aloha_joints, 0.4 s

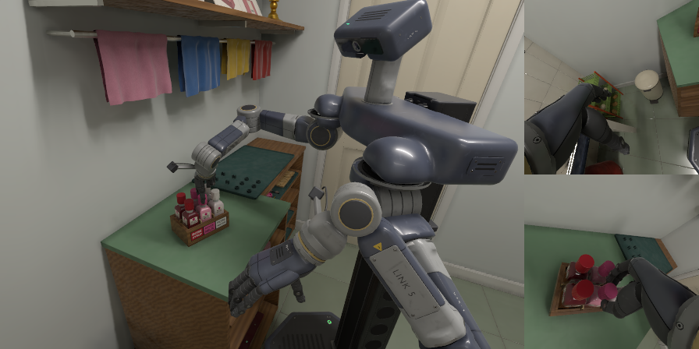R joints 30 88 -99 91 62 -108 133, 502 -215 164, 0 0 -100, 26 -96 0, 36, tips 15 20 124, 24 72 126, 6 72 125, -10 43 57, -22 42 52. L joints 101 61 -55 144 77 -102 27, 293 294 264, 0 0 -100, -100 0 0, 96, tips 15 12 123, 21 -106 124, 4 -106 125, -13 -107 122, -28 -104 102. Torso joints 584. Base. Camera 335 617 678, -5 -89 -45, -100 4 4
[1.759, 1.062, -0.960, 2.516, 1.350, -1.777, 0.472, 1.00, 0.015, 0.012, 0.123, 0.021, -0.106, 0.124, 0.004, -0.106, 0.125, -0.013, -0.107, 0.122, -0.028, -0.104, 0.102, 0.527, 1.539, -1.728, 1.584, 1.078, -1.878, 2.330, 0.38, 0.015, 0.020, 0.124, 0.024, 0.072, 0.126, 0.006, 0.072, 0.125, -0.010, 0.043, 0.057, -0.022, 0.042, 0.052, 0.584, 0.000, 0.000, 0.000]

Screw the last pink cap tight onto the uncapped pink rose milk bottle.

[1.759, 1.061, -0.961, 2.517, 1.350, -1.777, 0.472, 1.00, 0.015, 0.012, 0.123, 0.021, -0.106, 0.124, 0.004, -0.106, 0.125, -0.013, -0.107, 0.122, -0.028, -0.104, 0.102, 0.546, 1.578, -1.770, 1.626, 1.085, -1.808, 2.292, 0.41, 0.015, 0.019, 0.124, 0.023, 0.074, 0.126, 0.006, 0.074, 0.125, -0.010, 0.039, 0.064, -0.021, 0.039, 0.058, 0.584, 0.000, 0.000, 0.000]
